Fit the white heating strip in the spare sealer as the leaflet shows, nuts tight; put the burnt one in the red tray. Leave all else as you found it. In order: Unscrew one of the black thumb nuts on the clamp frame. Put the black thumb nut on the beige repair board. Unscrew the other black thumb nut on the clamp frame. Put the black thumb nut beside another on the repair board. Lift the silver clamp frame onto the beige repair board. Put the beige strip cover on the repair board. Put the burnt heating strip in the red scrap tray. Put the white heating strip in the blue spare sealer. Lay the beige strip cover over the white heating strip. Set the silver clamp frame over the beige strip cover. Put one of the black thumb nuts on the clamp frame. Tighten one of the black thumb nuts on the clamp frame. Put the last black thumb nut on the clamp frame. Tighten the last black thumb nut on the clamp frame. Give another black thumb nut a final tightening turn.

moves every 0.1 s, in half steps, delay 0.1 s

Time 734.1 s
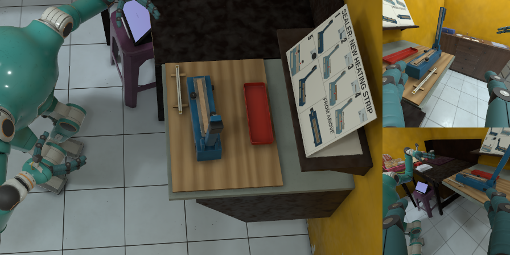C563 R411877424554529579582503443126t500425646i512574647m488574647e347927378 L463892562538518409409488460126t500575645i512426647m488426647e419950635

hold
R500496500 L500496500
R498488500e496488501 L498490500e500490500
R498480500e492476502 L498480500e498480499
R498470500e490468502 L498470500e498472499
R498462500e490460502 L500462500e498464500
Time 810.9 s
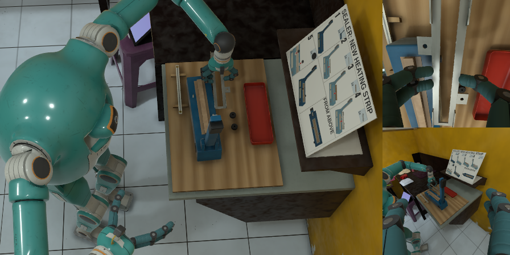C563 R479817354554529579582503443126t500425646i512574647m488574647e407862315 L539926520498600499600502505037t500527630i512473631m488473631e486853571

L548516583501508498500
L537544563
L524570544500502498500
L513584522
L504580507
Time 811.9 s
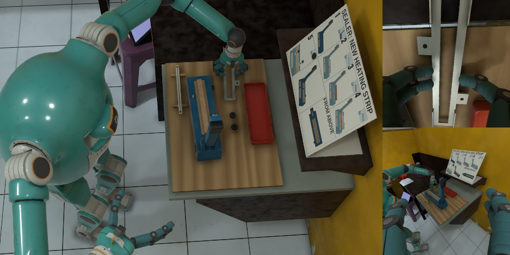C563 R479817355554529579582503443126t500425646i512574647m488574647e407862315 L550950540499600499600501499037t500527630i512473631m488473631e487865569

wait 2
Lt500495498i500504499m500504499
Lt500500499i500501500m500501500
Lt500502500i500498500m500498500
Lt500503500i500497500m500497500
L500502500t500505500i500495500m500495500
hold
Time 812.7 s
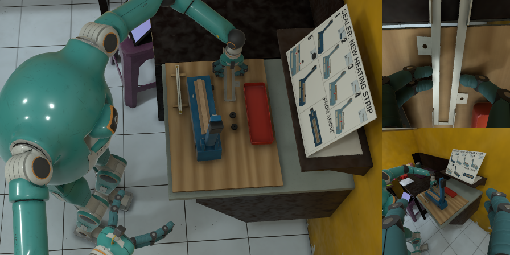C563 R479817354554529579582503443126t500425646i512574647m488574647e407862315 L551951540499600499600501499040t500529630i512472631m488472631e487866569

Lt500502500i500498500m500498500
Lt500501500
L498486500
L498464499
L494438493500498502500
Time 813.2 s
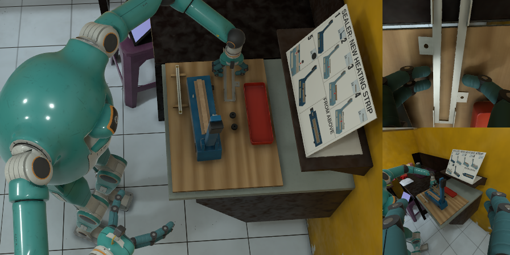C563 R479817355554529579582503443126t500425646i512574647m488574647e407862315 L550949541499600500600501499046t500532630i512469631m488469631e487865569

L486414485500496502500
L471410474500494502500
L455420457500492502500
L440446444499490504500
L429474432499490502500
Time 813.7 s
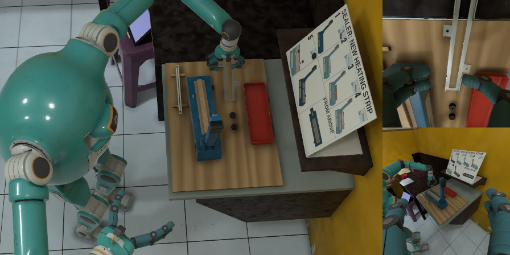C563 R479817354554529579582503443126t500425646i512574647m488574647e407862315 L541927531498600500600502506046t500533630i512469631m488469631e483850574

L424496427500492502500
L424504427500492502500
L436506437499494502500
L453506455499496502500
L471504474
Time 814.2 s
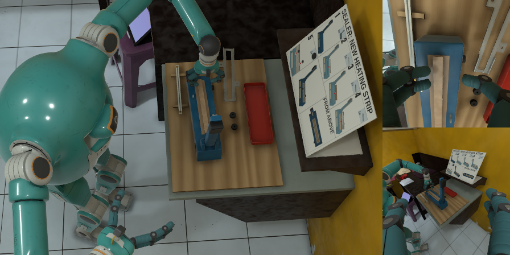C563 R479817354554529579582503443126t500425646i512574647m488574647e407862315 L523927514497600500599503512046t500533630i512469631m488469631e483850574

L489502488499498502500
hold
hold
hold
L500510500t500493500i500505500m500505500
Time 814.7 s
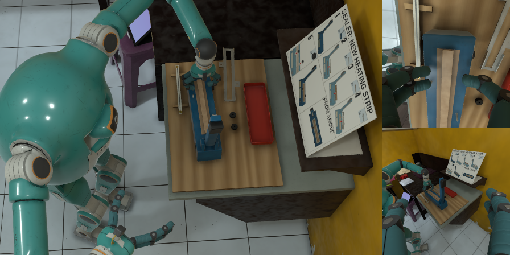C563 R479817355554529579582503443126t500425646i512574647m488574647e407862315 L521927512496600499599504513046t500533630i512469631m488469631e483851573

L500520502t500490500
L500524502t500494500i500505500m500505500
L500520500t500497500i500505500m500505500
L500518498t500499500i500505500m500505500
L500516500
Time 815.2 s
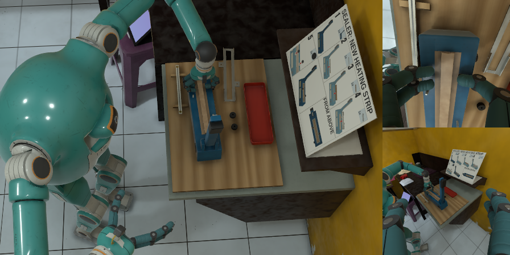C563 R479817355554529579582503443126t500425646i512574647m488574647e407862315 L521932512496600499599504513032t500525630i512475631m488475631e484854573

L500510500t500500499i500501500m500501500
Lt500500499i500502499m500502499
Lt500497498i500505498m500505498
Lt500493497i500507497m500508497
Lt500493498i500507498
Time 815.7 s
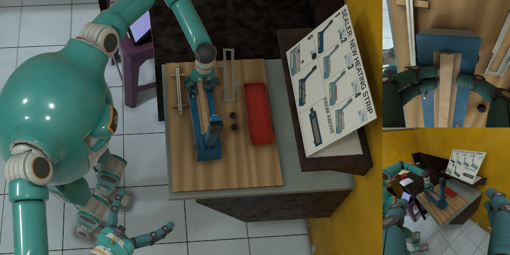C563 R479817354554529579582503443126t500425646i512574647m488574647e407862315 L521934512496600499599504513025t500522628i512480629m488480630e484855573

Lt500494499i500505499m500505499
Li500504500m500504500
L500500500496500501500t500497500
L500498500494500499500t500496499i500504499m500504499
L500492502496500499500t500495499i500505499m500505499
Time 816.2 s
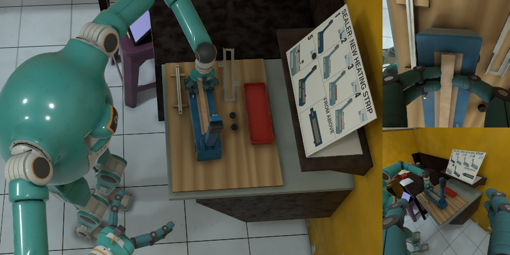C563 R479817354554529579582503443126t500425646i512574647m488574647e407862315 L521934512496600497599505513014t500517627i512485629m488485629e484855573

L500484502
L500478500i500505499m500505498
L500472498t500494498m500506498
L500472500
L500474500i500506498
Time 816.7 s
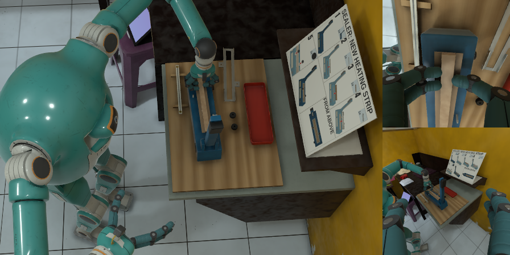C563 R479817354554529579582503443126t500425646i512574647m488574647e407862315 L521928512496600496599504513013t500517628i512486630m488486630e482851574

L500484500
hold
hold
hold
L480500492
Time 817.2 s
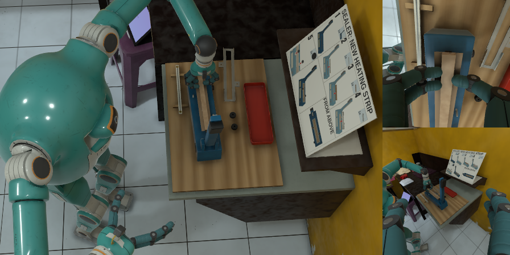C563 R479817354554529579582503443126t500425646i512574647m488574647e407862315 L521926512496600496599504513013t500517628i512486630m488486630e482849574

L455498484
L430498471498500499500
L414500458
L420500438500500498500e519524492
L438500420499500496500e543564472
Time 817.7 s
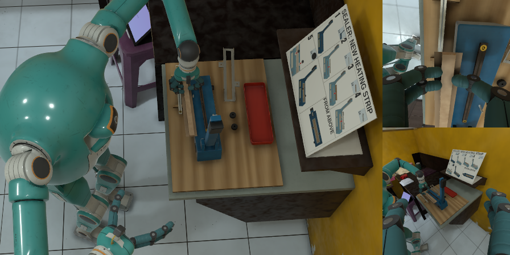C563 R479817355554529579582503443126t500425646i512574647m488574647e407862315 L505925504497600495599503513013t500517629i512487630m488486630e480847575

L460502407497500497500
L474510403
L482534412498500499500
L486562431
L493582463
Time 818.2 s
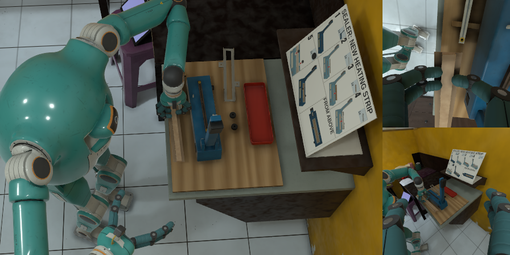C563 R479817354554529579582503443126t500425646i512574647m488574647e407862315 L496931480500600493599501513013t500517629i512487630m488486630e495870561

L497586488
L498568499
L500544500502500500500
L500528500
L500520500504500499500
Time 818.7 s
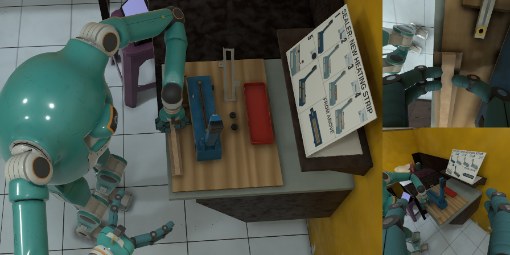C563 R479817355554529579582503443126t500425646i512574647m488574647e407862315 L495949477500600495599501513013t500517629i512487630m488487630e493885555

L500510500
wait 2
L500500500
Lt500495497i500503499m500504498
Lt500498499i500501499m500501499
Lt500501500i500499500m500499500
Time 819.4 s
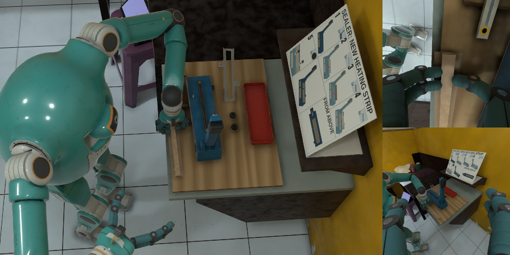C563 R479817354554529579582503443126t500425646i512574647m488574647e407862315 L495951477500600496599501513013t500517629i512486630m488486630e493886554

Lt500502500i500498500m500498500
Lt500504500i500497500m500497500
Lt500504500i500496500m500496500
Li500496500m500496500
Lt500501500
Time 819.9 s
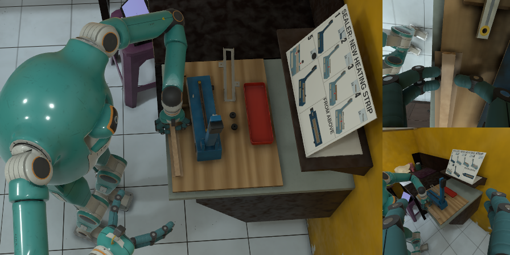C563 R479817355554529579582503443126t500425646i512574647m488574647e407862315 L495951477500600496599501513021t500521629i512483630m488482630e493886554

Li500498500m500498500
hold
L500498502t500500501i500499500
L500480502e509482502
L503456503
L510430508500500502500
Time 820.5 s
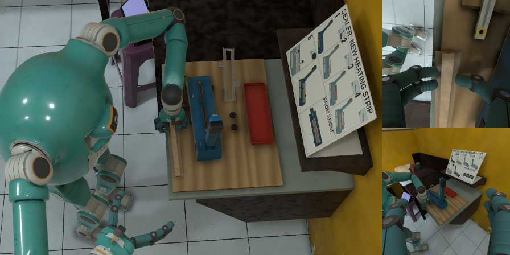C563 R479817355554529579582503443126t500425646i512574647m488574647e407862315 L495947477500600496599500513025t500522630i512480630m488480631e494885554

L518414514502500501500
L531414528502500501500
L544430541503500503500
L560458554
L572484563502500501500
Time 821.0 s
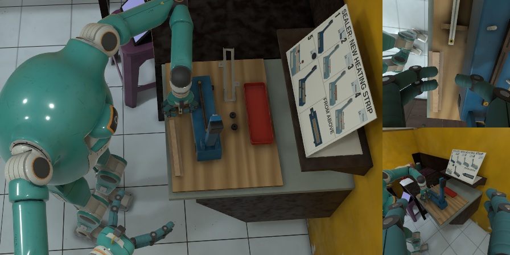C563 R479817354554529579582503443126t500425646i512574647m488574647e407862315 L505926487498600498599502513025t500522630i512480630m488480631e495866562

L575500567502500501500
L572506561502502501500
L554508547
L536504533502500500500
L518502516
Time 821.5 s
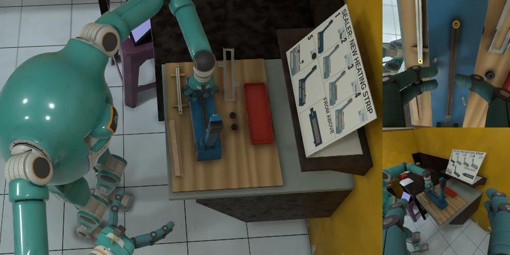C563 R479817355554529579582503443126t500425646i512574647m488574647e407862315 L521927500497600499599503512025t500522630i512480630m488480631e490860567

hold
L500500500
hold
L499502496t500499500
L500508482t500497499i500502500m500502500
L503516469t500498500
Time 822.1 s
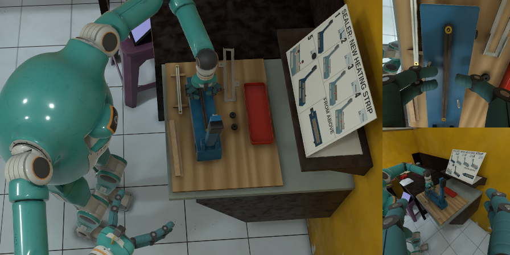C563 R479817355554529579582503443126t500425646i512574647m488574647e407862315 L522927501497600500599503512025t500522630i512480630m488480631e490859568

L505522468t500497499i500502499m500502499
L503522477t500495498i500504499m500504499
L501522487t500500501i500500501m500500501
L501520496t500501501i500500501m500499501
L500514500t500503501
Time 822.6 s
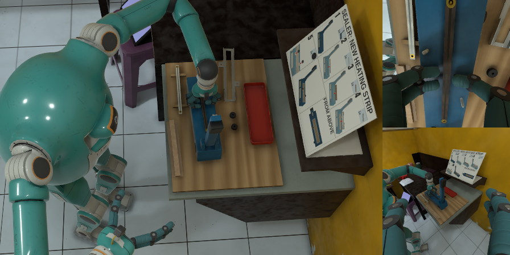C563 R479817354554529579582503443126t500425646i512574647m488574647e407862315 L523933495497600500599503512017t500517628i512483630m488483630e494866563

Li500499500m500499500
L498504500
Lt500502501
Lt500497501i500504500m500504500
Lt500496501
Li500505500m500505500
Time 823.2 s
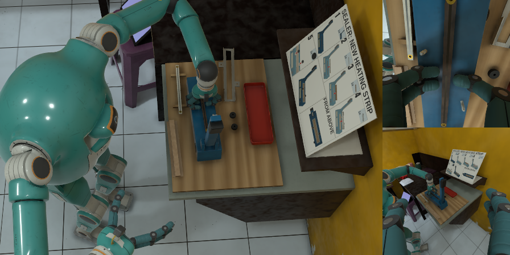C563 R479817354554529579582503443126t500425646i512574647m488574647e407862315 L523934495498600500599502512017t500518629i512483630m488484630e494867563

Lt500497501i500505500m500505500
Lt500498501i500505500m500505500
Lt500502501i500505500m500505500
Lt500501500i500500499m500500499
Lt500498499i500501499m500501499
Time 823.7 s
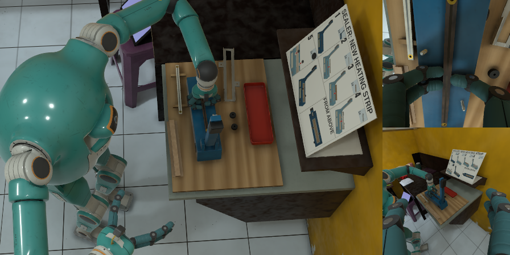C563 R479817354554529579582503443126t500425646i512574647m488574647e407862315 L523934495498600500599502512009t500515629i512489631m488489631e494867563

Lt500496498i500502498m500502498
hold
Lt500496499i500504499m500504499
L500500500
L500496500
L502490500
L502484500t500495498i500504498m500504498
L500480500
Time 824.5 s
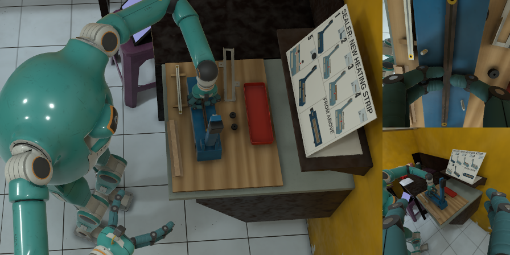C563 R479817355554529579582503443126t500425646i512574647m488574647e407862315 L523933495497600500599503512008t500514629i512489630m488489631e494867563

L500480500
L500486500
hold
hold
hold
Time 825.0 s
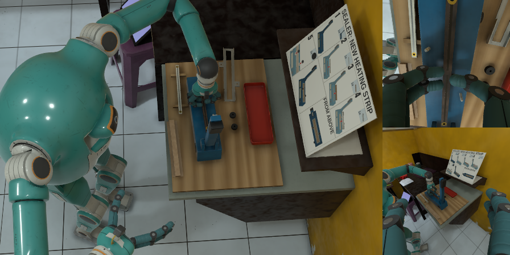C563 R479817355554529579582503443126t500425646i512574647m488574647e407862315 L523929495497600500599503512007t500514629i512489630m488489630e494865563

L506488501499500494500
L516480500498500490500
L549484501
L585494503502502500500
L601500501
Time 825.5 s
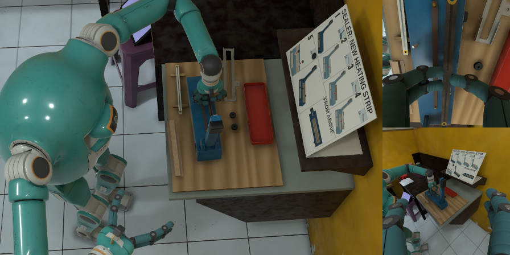C563 R479817355554529579582503443126t500425646i512574647m488574647e407862315 L531926495502600499599498512007t500514629i512489630m488489630e495863563

L603502501500504500500
L603500501500504500500
L605500500500504500500
L605502500
L603506501502502500500
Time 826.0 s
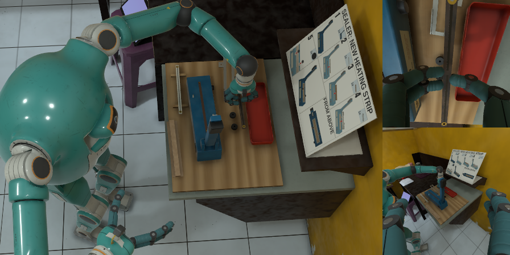C563 R479817355554529579582503443126t500425646i512574647m488574647e407862315 L559926495500600499600500509007t500514629i512489630m488489630e504867549

L587526503502504500500
L568548501
L539552501
L514542499
L502526501
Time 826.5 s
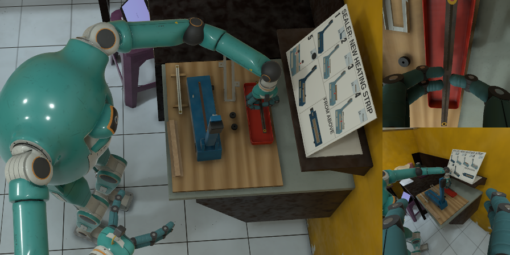C563 R479817354554529579582503443126t500425646i512574647m488574647e407862315 L577935495499600500600501507007t500514629i512489630m488489630e512870532

hold
hold
hold
L498506500504500499500
L498514500510500500500
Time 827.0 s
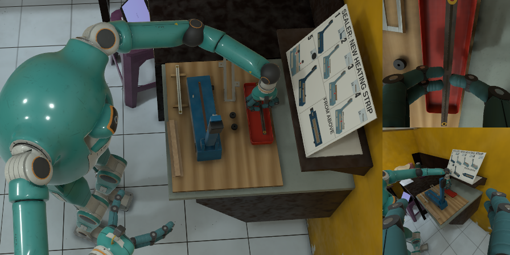C563 R479817354554529579582503443126t500425646i512574647m488574647e407862315 L577938496500600500600500507007t500514629i512489630m488489630e512872531

L498522499517500502500
L498524500521500501500
L498522500516500500500
L498516500510500500500
L498514500
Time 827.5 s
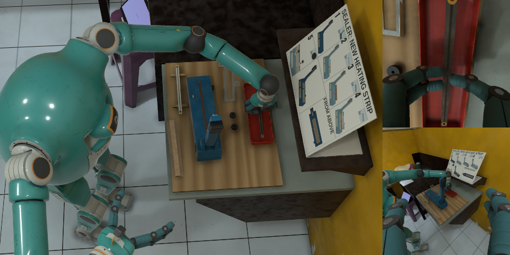C563 R479817354554529579582503443126t500425646i512574647m488574647e407862315 L577943496499599515600500507007t500514629i512489630m488489630e513873525

L500516500
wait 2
L500500500
hold
Lt500496498i500503499m500503499
Lt500499500i500501500m500501500
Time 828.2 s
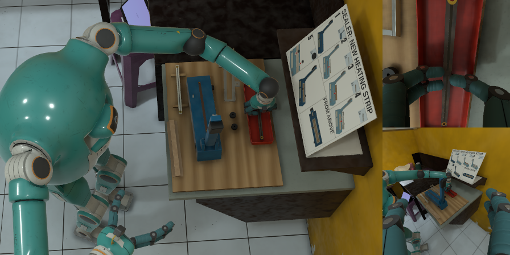C563 R479817355554529579582503443126t500425646i512574647m488574647e407862315 L576946496499599516600500507007t500514629i512489630m488489630e513874524

Lt500501500i500499500m500499500
Lt500502500i500498500m500498500
Lt500503499i500496499m500496499
Lt500504500i500496500m500496500
Lt500503500i500496500m500496500
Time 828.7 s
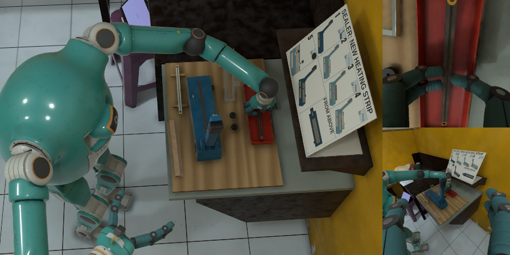C563 R479817355554529579582503443126t500425646i512574647m488574647e407862315 L576946496499599516600500507012t500516629i512487631m488487631e513874524

hold
Li500498500m500498500
hold
L500496500
L499476502
L496458511
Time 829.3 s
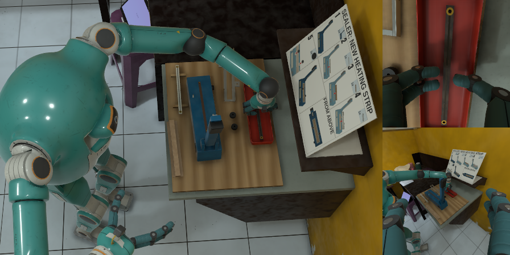C563 R479817354554529579582503443126t500425646i512574647m488574647e407862315 L576946496499599516600500507019t500519629i512483631m488483631e513874524

L486462544500500492500
L469476579498500484500
L462488601496498481500
L460492604496498481500
L462496601496500481500
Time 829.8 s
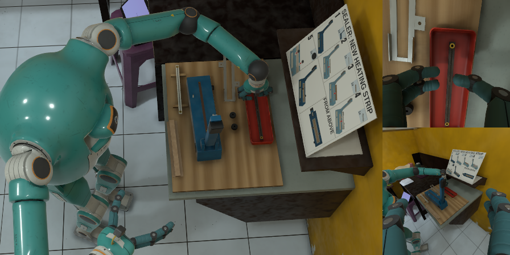C563 R479817355554529579582503443126t500425646i512574647m488574647e407862315 L571938511509598515599489508019t500519629i512483631m488483631e506869546

L461496599496500481500
L459496600496500481500
L455498599495500479500
L438506580495498477500
L418512554494498475500
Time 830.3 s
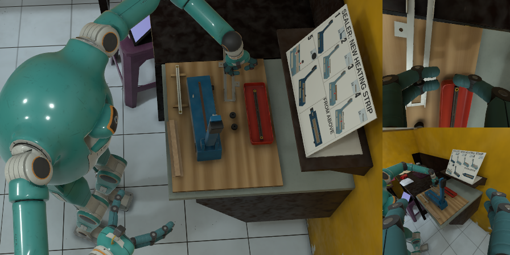C563 R479817355554529579582503443126t500425646i512574647m488574647e407862315 L561937539529595511595470509019t500519629i512483631m488483631e485856572

L405518516495500477500
L405524487494500481500
L423522479494500485500
L451514485496500491500
L476506493497500495500
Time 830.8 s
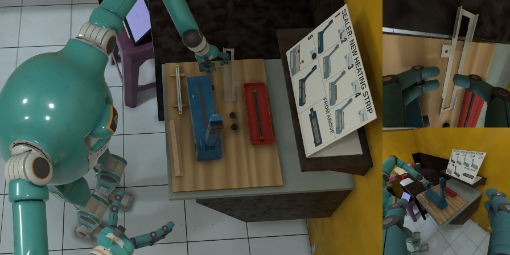C563 R479817354554529579582503443126t500425646i512574647m488574647e407862315 L538941543548588507587452511019t500519629i512483631m488483631e472839579

hold
hold
hold
hold
L502502489
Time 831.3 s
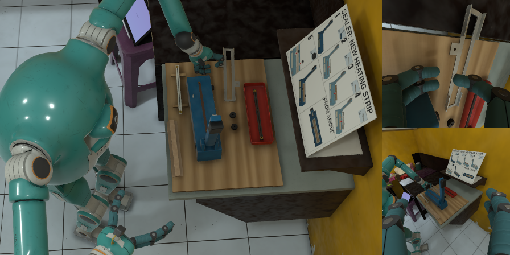C563 R479817354554529579582503443126t500425646i512574647m488574647e407862315 L535942542550587506586450511019t500519629i512483631m488483631e471838579

L502500481
L503500479
L503500479
L503500479
L506500480
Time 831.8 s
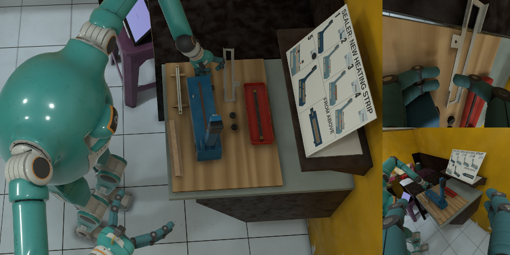C563 R479817354554529579582503443126t500425646i512574647m488574647e407862315 L535942538550587506586450511019t500519629i512483631m488483631e472842579

L504500483
L506498480500500500500
L506498474
L509498467
L508500463
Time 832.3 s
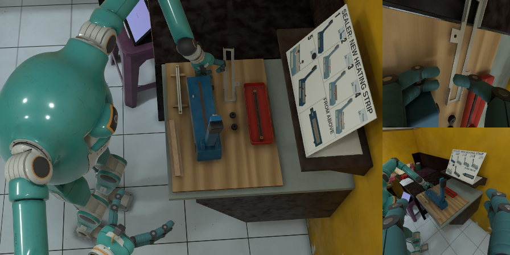C563 R479817355554529579582503443126t500425646i512574647m488574647e407862315 L536942536549587507586450510019t500519629i512483631m488482630e473846579

L508498463
L505498470
Lm500500501
hold
hold
